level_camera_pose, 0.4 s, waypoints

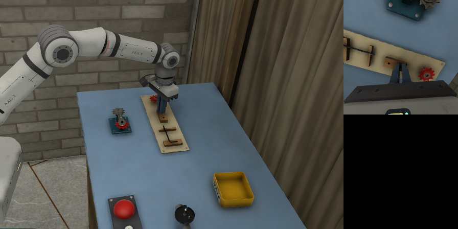R 55 876 1150, 0 100 0, -63 0 78, 6. Camera 910, 7 61 79, 99 -11 0
R514719537500600500437500578006

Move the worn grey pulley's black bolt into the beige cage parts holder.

R514719537500600500437500578021
